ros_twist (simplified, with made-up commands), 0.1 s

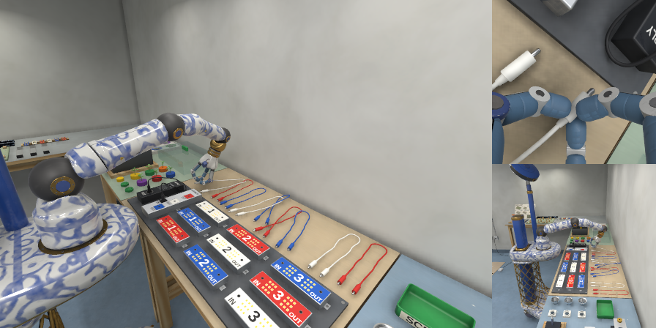R 568 187 29, -45 17 -88, -11 96 25, 9, tips 0 -12 132, 9 5 129, -11 9 132. Base. Camera 53 -718 538, 62 69 -37, 75 -66 1

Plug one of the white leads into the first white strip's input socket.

twist: {linear: {x: -0.002, y: -0.004, z: 0.002}, angular: {x: 0.00, y: 0.00, z: 0.00}}
gripper: {position: 0.005}
thumb: {thumb_x: 0.000, thumb_y: 0.000, thumb_z: 0.000}
index: {index_x: 0.000, index_y: 0.000, index_z: 0.000}
middle: {middle_x: 0.000, middle_y: 0.000, middle_z: 0.000}
cmd_vel: {linear: {x: 0.000, y: 0.000}, angular: {z: 0.00}}
